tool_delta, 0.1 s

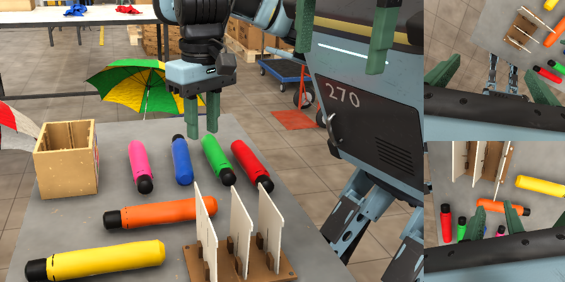R -14 283 662, 1 100 1, -77 2 -64, 32. L 154 118 516, 0 100 0, -50 0 87, 110. Base. Camera 548, 0 42 91, 100 -1 0

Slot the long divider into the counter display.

R515512529500500518500 L500500500 B500500500
